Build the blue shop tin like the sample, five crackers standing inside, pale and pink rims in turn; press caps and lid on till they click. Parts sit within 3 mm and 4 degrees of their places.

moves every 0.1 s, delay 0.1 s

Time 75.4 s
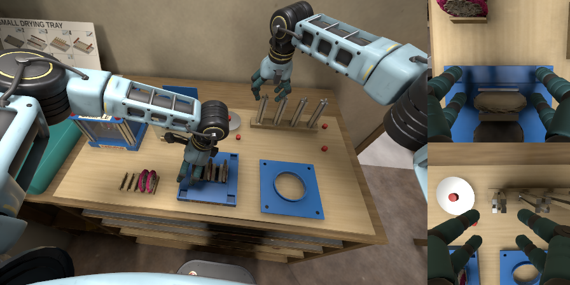C554 R544600373502599514599500488043t519470631i519530631m481530631r481470631e575544296 L482628324467594504513500599085t519551631i519449631m481450631r481550631e430547312 E507554

L497476498
L488465496
L474459494
L454469490500499501500
L437485487
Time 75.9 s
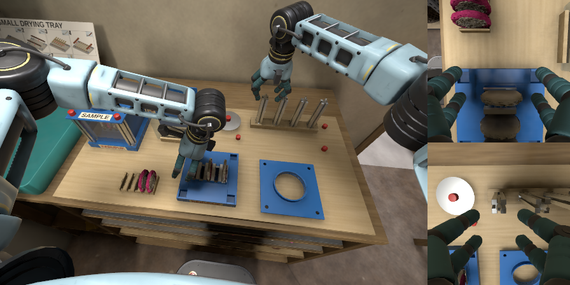C554 R544600373502599514599500488043t519470631i519530631m481530631r481470631e575544296 L479618323467594504513500599086t519551631i519449631m481449631r481551631e425542310 E507554

L426502484500499501500
L424514483e435504462
L434526485500499501500
L448535487
L466538491
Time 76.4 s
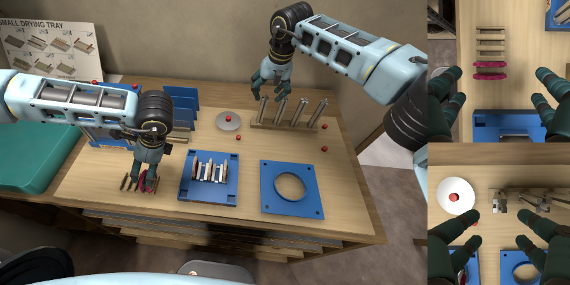C554 R544600373502599514599500488043t519470631i519530631m481530631r481470631e576544296 L453618318467594505512499599086t519551631i519449631m481449631r481551631e401542298 E507554

L480536494
L491530497
L496523497
L499514498
L500507498
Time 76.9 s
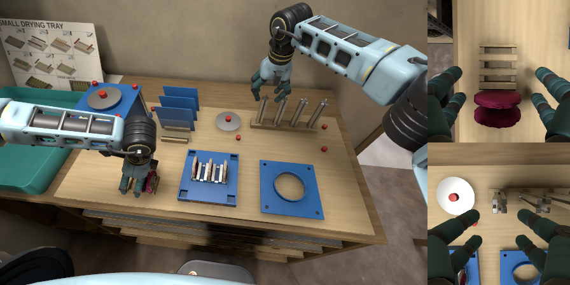C554 R544601373502599514599500488043t519470631i519530631m481530631r481470631e576544296 L443632316466594504511500599086t519551631i519449631m481449631r481551631e395548294 E507554

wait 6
L501499499
hold
hold
L500500499t500488500i500512500m500512500r500488500
hold
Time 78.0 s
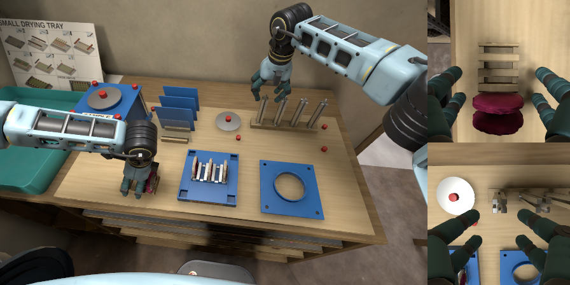C554 R544601373502599514599500488043t519470631i519530631m481530631r481470631e576544296 L443634316466594504511500599081t519548631i519451631m481451631r481549631e396549295 E507554

Lt500499500i500502500m500503500r500497500
L500500499t500496500i500508500m500508500r500492500
Lt500498500i500502500m500502500r500498500
Lt500493500i500508500m500508500r500492500
hold
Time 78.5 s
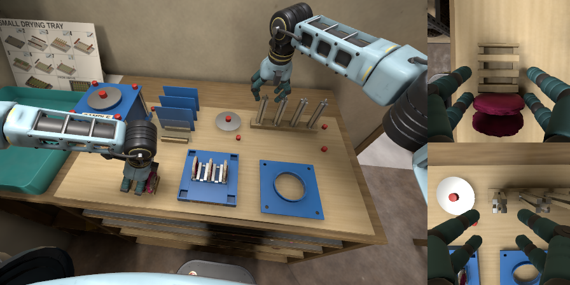C554 R544601373502599514599500488043t519470631i519530631m481530631r481470631e576544296 L443634316466594504511500599063t519540631i519460631m481459631r481541631e396549295 E507554

L500498499t500495499i500506499m500508499r500492499
L500489499t500502500i500498500m500501500r500499500
L501477499i500496500m500501500r500499500
L502460499m500502500
L504446499r500498500e495479493
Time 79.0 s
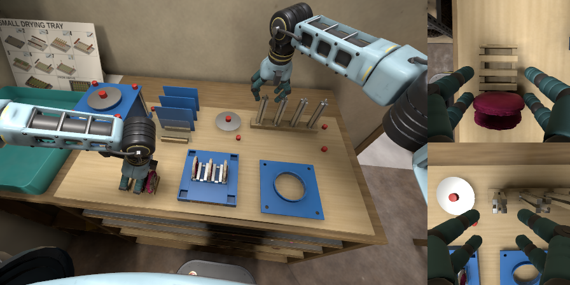C554 R544601373502599514599500488043t519470631i519530631m481530631r481470631e576544296 L443630316466594504511500599060t519538631i519462631m481459631r481541631e395548294 E507554

L513435500r500497500e500474498
L524431502m500503500e511471507
L542439504499500500500m500504500e528471521
L558452505r500496500
L572471506
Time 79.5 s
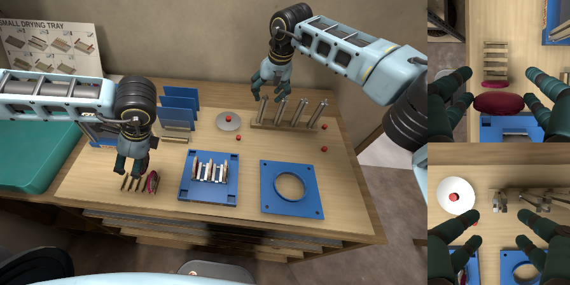C554 R544601374502599514599500488043t519470631i519530631m481530631r481470631e576544296 L451606317466594504511499599062t519539631i519461631m481459631r481541631e396538294 E507554

L579488506
L582501506500501500500m500505500r500495500
L582508506m500505499
L578511505r500495499
L570514504m500505499
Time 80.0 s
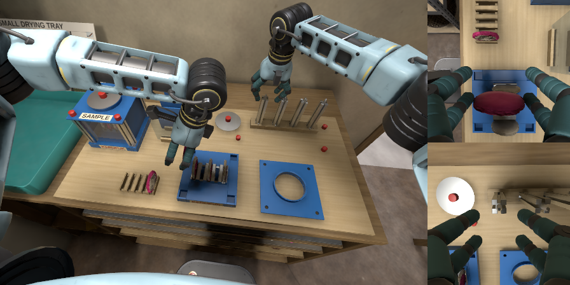C554 R544601373502599514599500488043t519470631i519530631m481530631r481470631e575544296 L482602320465594504512501599062t519539631i519461631m481460631r481540631e424534309 E507554

L551518502
L531521501r500494500
L514517500m500506500
L505510500
hold
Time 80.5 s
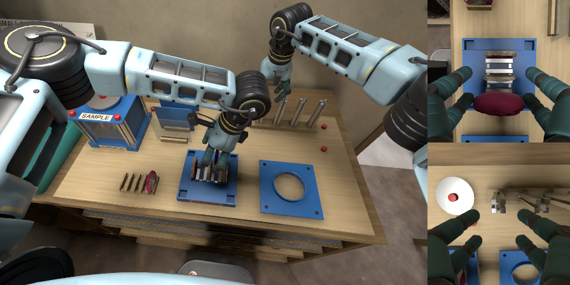C554 R544601373502599514599500488043t519470631i519530631m481530631r481470631e575544296 L498609321465594504512500599062t519539631i519461631m481460631r481540631e443539312 E507554

hold
Lr500493500
Lm500507500
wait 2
L498500499r500493500
hold
Lm500507501
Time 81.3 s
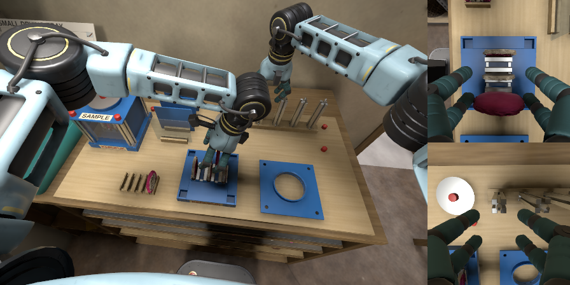C554 R544601373502599514599500488043t519470631i519530631m481530631r481470631e575544296 L499609321466594504512500599062t519539631i519461631m481460631r481540631e443539312 E507554

Lm500508501
Lr500492500
Lm500508500
hold
L500505498m500508499
L501514498
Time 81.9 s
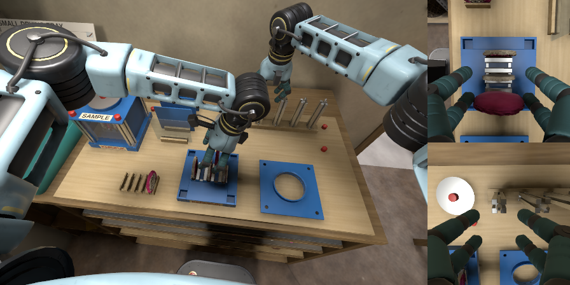C554 R544601373502599514599500488043t519470631i519530631m481530631r481470631e575544296 L498609321466594504512500599062t519539631i519461631m481460632r481540631e443539312 E507554

L501525498
L502533498m500508499
L501534498500500499500e507514501
L501530498r500491500
L500525499r500491499
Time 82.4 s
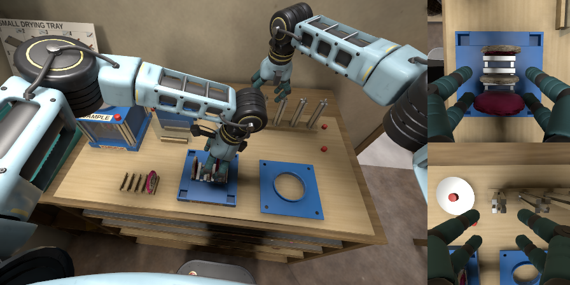C554 R544601373502599514599500488043t519470631i519530631m481530631r481470631e575544296 L499619321466594504512500599062t519539631i519461631m481461631r481540631e445544313 E507554

L500522499m500509499
L500517499
L500511499r500491499
hold
hold
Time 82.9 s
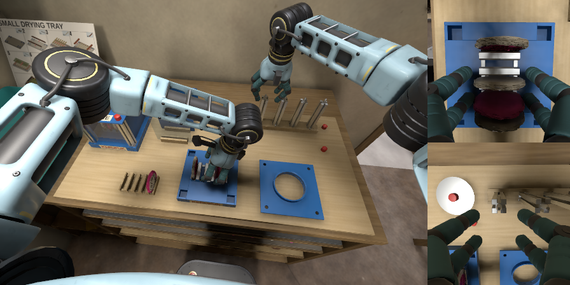C554 R544601373502599514599500488043t519470631i519530631m481530631r481470631e575544296 L499628321467594504512500599062t519539631i519461631m481461631r481540631e447548313 E507554

hold
L499498499500500499500
L499497499500500497500
L498496499499500493500r500490500
L497496499499500489500
L496498499498500487500m500510499
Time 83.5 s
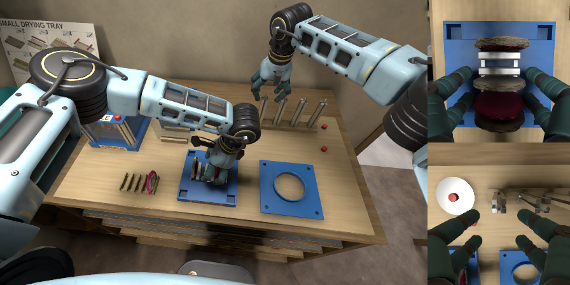C554 R544601373502599514599500488043t519470631i519530631m481530631r481470631e575544296 L499628321469595504512500599062t519539631i519461631m481460631r481540631e445547313 E507554

L496499500499500487500r500490499
L497501499499500491500
L498503499
L500504499
L500504499
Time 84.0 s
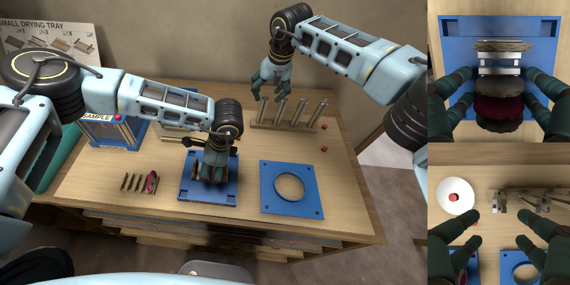C554 R544601373502599514599500488043t519470631i519530631m481530631r481470631e576544296 L498628321484599502512500599062t519539631i519461631m481461631r481539631e436548313 E507554

hold
L500501499
hold
Lr500489499
hold
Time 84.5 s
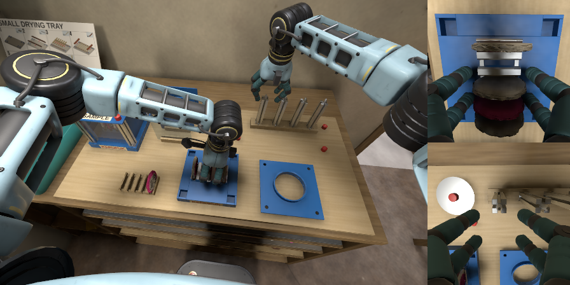C554 R544601373502599514599500488043t519470631i519530631m481530631r481470631e576544296 L498629321484599502512500599062t519539631i519461631m481461631r481539631e436548313 E507554

hold
Lt500512500i500488500m500497501r500502501
Lm500495501r500505501
Lm500494501r500507501
Lm500493500r500507500
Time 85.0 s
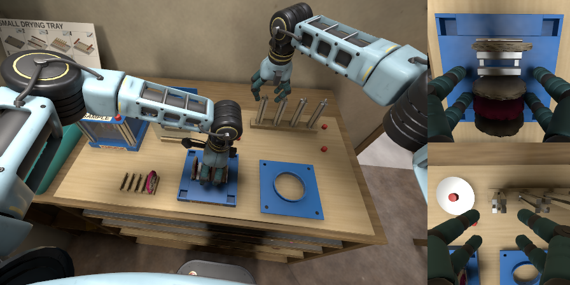C554 R544601373502599514599500488043t519470631i519530631m481530631r481470631e575544296 L498629321484599502512500599081t519549631i519452631m481457632r481542632e436548313 E507554

Lm500493499r500507499
hold
L500499499
L500497499r500502500
L499491499m500499500
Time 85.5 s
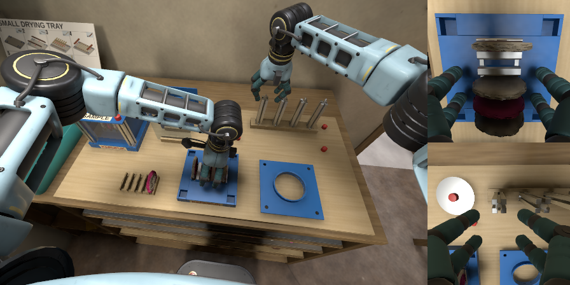C554 R544601373502599514599500488043t519470631i519530631m481530631r481470631e575544296 L498629321484599502512500599085t519551631i519450631m481450631r481550631e436548313 E507554

L499482499r500501500
L496469498
L489456498500500501500
L474455495500500503500
L454467493500500505500
